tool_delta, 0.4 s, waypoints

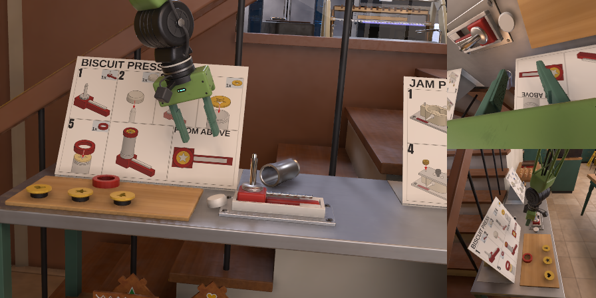R -34 241 1170, 33 93 16, -93 29 22, 56. Base. Camera 373, 1 22 97, 100 -5 0

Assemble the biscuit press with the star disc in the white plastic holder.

R516494521502492548500 B500500500
